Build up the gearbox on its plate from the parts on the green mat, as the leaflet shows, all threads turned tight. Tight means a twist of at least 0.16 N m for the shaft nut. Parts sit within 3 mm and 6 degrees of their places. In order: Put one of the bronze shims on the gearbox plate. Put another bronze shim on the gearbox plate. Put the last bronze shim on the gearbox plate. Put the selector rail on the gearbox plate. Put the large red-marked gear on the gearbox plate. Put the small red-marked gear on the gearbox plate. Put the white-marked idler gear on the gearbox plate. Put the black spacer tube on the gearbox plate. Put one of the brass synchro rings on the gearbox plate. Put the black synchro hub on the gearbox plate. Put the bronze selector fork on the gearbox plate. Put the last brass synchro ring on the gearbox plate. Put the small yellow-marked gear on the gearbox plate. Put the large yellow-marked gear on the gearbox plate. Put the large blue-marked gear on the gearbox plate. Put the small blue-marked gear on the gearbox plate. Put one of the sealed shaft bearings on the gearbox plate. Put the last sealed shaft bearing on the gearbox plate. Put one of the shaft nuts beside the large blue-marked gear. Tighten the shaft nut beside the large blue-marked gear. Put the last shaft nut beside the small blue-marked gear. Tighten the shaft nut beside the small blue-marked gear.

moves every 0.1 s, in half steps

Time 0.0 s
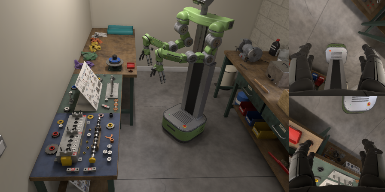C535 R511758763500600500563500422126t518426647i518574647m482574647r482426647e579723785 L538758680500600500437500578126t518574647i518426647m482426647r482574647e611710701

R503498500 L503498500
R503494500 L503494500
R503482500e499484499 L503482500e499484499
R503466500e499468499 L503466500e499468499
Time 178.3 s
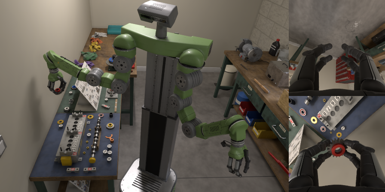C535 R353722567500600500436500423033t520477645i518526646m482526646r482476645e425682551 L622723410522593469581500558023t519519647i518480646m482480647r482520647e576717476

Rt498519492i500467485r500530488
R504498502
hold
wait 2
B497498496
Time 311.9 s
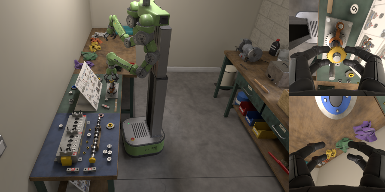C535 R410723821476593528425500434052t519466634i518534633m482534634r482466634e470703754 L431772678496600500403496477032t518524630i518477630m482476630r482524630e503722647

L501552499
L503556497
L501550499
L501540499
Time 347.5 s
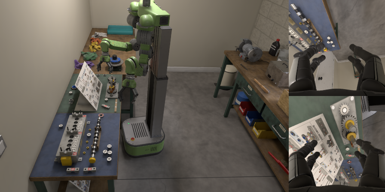C535 R415750693496598480598499478101t519442647i518558647m482559647r482441647e483705743 L477722544490593463597500474064t518540646i518460647m482460646r482540647e499708628

R473500533493432501500
R473502535492432500500e469494487
R474504540492434500500e462496488
R475506544490434498500e457496491
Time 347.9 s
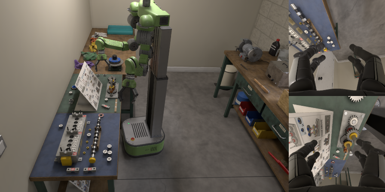C535 R409751701508596475596499527101t519442647i518558647m482559647r482441647e476703741 L477722544491593463597500474064t518540646i518460647m482460646r482540647e499708628

R476510548487436495500e454490493
R483518556485438492500e451486496
R491526565485444489500e452484503
R506540575482458484500
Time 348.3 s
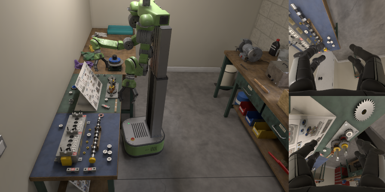C535 R406755712526592472575499567101t519442647i518558647m482559647r482441647e466700740 L477722544491592463597500474064t518540646i518460647m482460646r482540647e499707629

R524552583480472481500
R541560581478492479500
R553566576480508478500
R559570568481518479500
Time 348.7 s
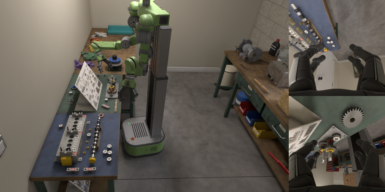C535 R414767729543581460569500573101t519442647i518558647m482559647r482441647e462700745 L477722544491593463597500474064t518540646i518460647m482460646r482540647e499707629

R558570558481522482500
R546562542486520488500
R528550525493514493500
R515528511497506497500
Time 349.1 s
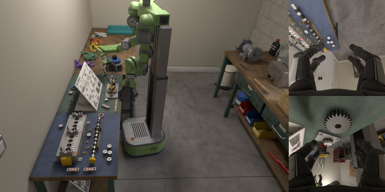C535 R423780738543571445579500562101t519442647i518558647m482559647r482441647e463706749 L477722544491592463597500474064t518540646i518460647m482460646r482540647e499707628

R506510503
hold
hold
hold
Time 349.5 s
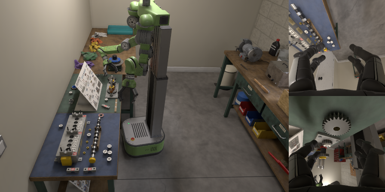C535 R424782738543571444579500562101t519442647i518558647m482559647r482441647e463707749 L477722544491593463597500474064t518540646i518460647m482460646r482540647e499707628

hold
R503518503500502500500
R503538503
R500550503
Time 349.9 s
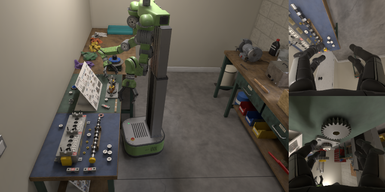C535 R424787738543571444579500561101t519442647i518558647m482559647r482441647e462709749 L477722544491593463597500474064t518540646i518460647m482460646r482540647e499707628

R500552503
R501542501
R501528501
R501514501
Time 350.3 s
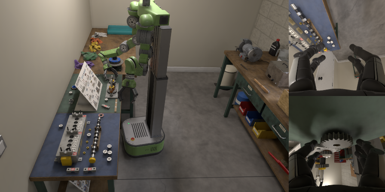C535 R424795738543570444579500561101t519442647i518558647m482559647r482441647e459713750 L476722544491592463597500474064t518540646i518460647m482460646r482540647e499707628

hold
hold
R503498500501500499500
hold
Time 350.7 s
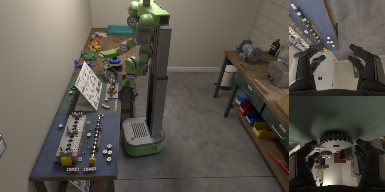C535 R424795738544571444579499561101t519442647i518558647m482559647r482441647e459713750 L477722544491592463597500474064t518540646i518460647m482460646r482540647e499707628

R501498501500500500500
Rt500505500i500498500m500498500r500502500
R501500501t500510500i500493500m500492500r500508500
Rt500513500i500489500m500489500r500511500
Rt500509500i500489500m500489500r500511500
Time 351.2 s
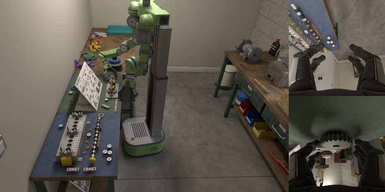C535 R424796738543571444579499561086t519450647i518553647m482552647r482448647e459713750 L477722544491592463597500474064t518540646i518460647m482460646r482540647e499707628

Rt500499500i500489500m500489500r500511500
Rt500491500i500489500m500488500r500512500
Ri500501500m500488500r500512500
Rm500488500r500512500
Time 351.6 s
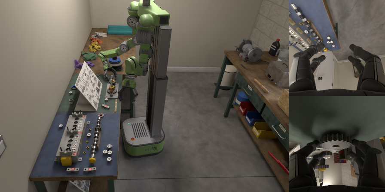C535 R424796738543571444579499561084t519445647i518545647m482539647r482461647e459713750 L477722544491592463597500474064t518540646i518460647m482460646r482540647e499707628

Rm500488500r500512500
Rm500488500r500512500
Rm500487500r500513500
Rt500514500i500489500m500491498r500509498
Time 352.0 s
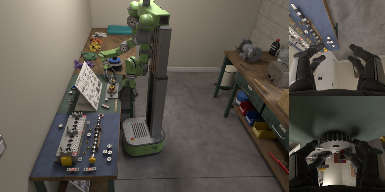C535 R424796738543571444579499561089t519443647i518549647m482525647r482475647e459713750 L477722544491593463597500474064t518540646i518460647m482460646r482540647e499707628

Rt500532497i500464494m500472488r500528488
Rt500508500i500497500m500497500r500503500
Rt500512499i500484498m500490497r500510497
Rt500527496i500461491m500481491r500519491
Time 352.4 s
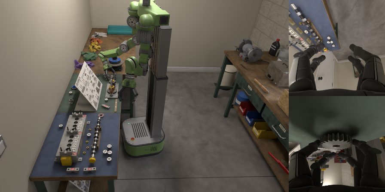C535 R424796738543571444579499561078t519452647i518546647m482512644r482489644e459713750 L477722544491592463597500474064t518540646i518460647m482460646r482540647e499707628

Rt499543489i500441477m500462472r500538472
Rt499543489i500441476m500467475r500533475
Rt500545487i500439473m500466474r500534474
Ri500440474m500466475r500534475
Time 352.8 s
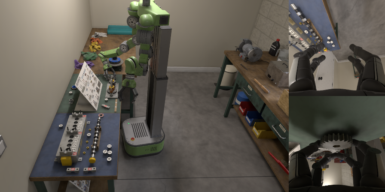C535 R424796738543571444579499561074t518454646i518544647m482505640r482495640e459713750 L477722544491592463597500474064t518540646i518460647m482460646r482540647e499707628

hold
hold
hold
R501496501
R501492501
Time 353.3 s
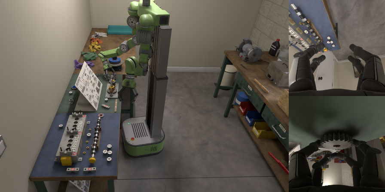C535 R424795738543571444579499561074t519455646i518545647m482505641r482495641e459713750 L477722544491592463597500474064t518540646i518460647m482460646r482540647e499707629

R500486500
R500482500
R501486501
R501490501 L503500500
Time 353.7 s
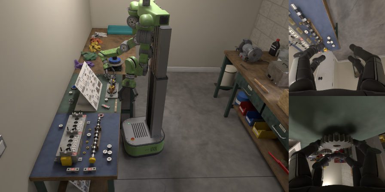C535 R424793738543571444579499561074t519455646i518545647m482505641r482495641e460712750 L477722544491592463597500474064t518540646i518460647m482460646r482540647e499707629

hold
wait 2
R501496501
hold
Re506510497
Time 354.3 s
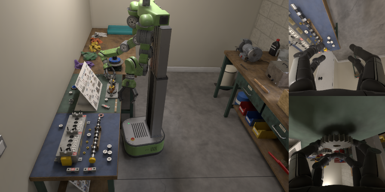C535 R424793738543571444579499561074t519455646i518545647m482505641r482495641e460712750 L477722544491592463597500474064t518540646i518460647m482460646r482540647e499707628

hold
hold
hold
hold
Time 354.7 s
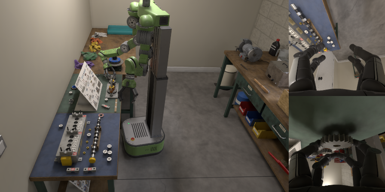C535 R424793738543571444579499561074t519455646i518545647m482505641r482495641e461713750 L477722544491593463597500474064t518540646i518460647m482460646r482540647e499708628

hold
R501496501501500501500
R503496500506500503500
R503494497508500506500
R503492497512500511500
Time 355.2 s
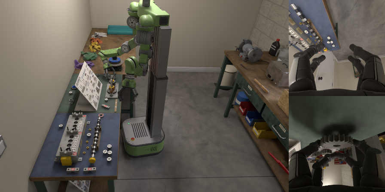C535 R424793738542574447579499561074t519455646i518545647m482505641r482495641e464713748 L476722544491592463597500474064t518540646i518460647m482460646r482540647e499708628

R506490497516498512500
R507492496523498514500
R507492496526498517500
R507490493527498518500
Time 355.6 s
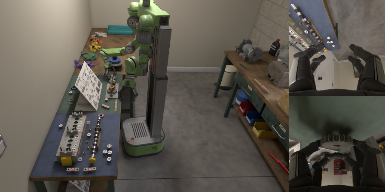C535 R425792738534585460579497562074t519455646i518545647m482505641r482495641e474713744 L477722544491592463597500474064t518540646i518460647m482460646r482540647e499708628

R507488493530498518500
R506486495532500520500i501440474
R507486496530500521500i501440474
R509488495529498520500i501440474
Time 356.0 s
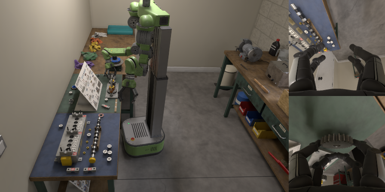C535 R425790737522595479579495561074t519455646i518545647m482505641r482495641e486713742 L477722544491593463597500474064t518540646i518460647m482460646r482540647e499708628

R501496501500500500500i501440474
Ri501440474
Ri502440474
R500494503i502440474
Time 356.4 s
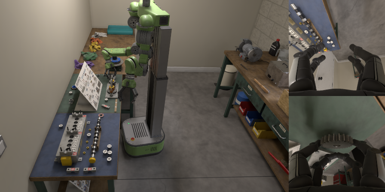C535 R425790737523595479579494561074t519455646i518545647m482505641r482495641e486713742 L476722544491592463597500474064t518540646i518460647m482460646r482540647e499708628

Ri502440474
R501494501i502440474
R501496501i502440474
Ri502440474
Ri502440474
